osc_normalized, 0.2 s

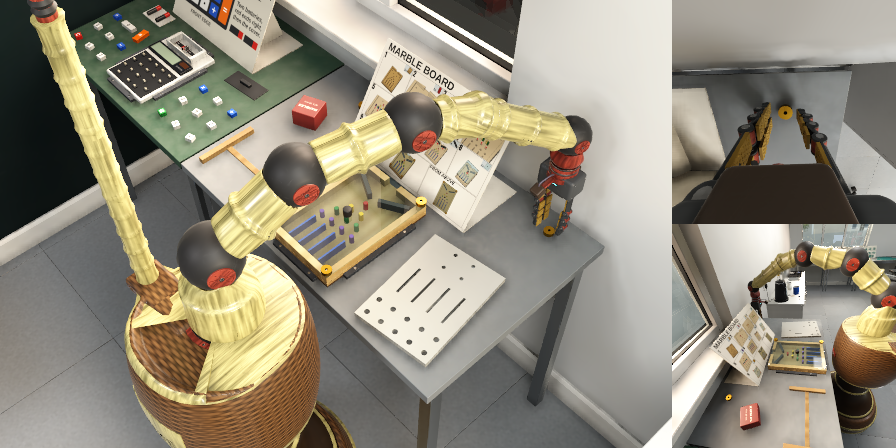R 754 -292 45, 0 0 -100, -6 -100 0, 41. Camera -386 -840 1499, 42 48 -77, 71 -70 -5

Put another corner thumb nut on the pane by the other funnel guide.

[-0.007, -0.019, -0.081, 0.000, 0.000, 0.000, 0.38]
